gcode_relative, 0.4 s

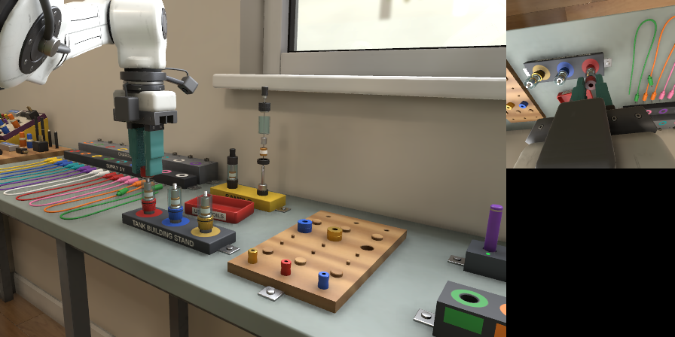R 647 463 99, -1 0 -100, -14 99 0, 21. Base. Camera 277 -80 246, 74 63 -23, 65 -76 2

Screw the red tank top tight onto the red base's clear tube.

G91 G1 X0.5 Y-0.4 Z-2.1 A0.0 B0.0 C0.0 S11.2
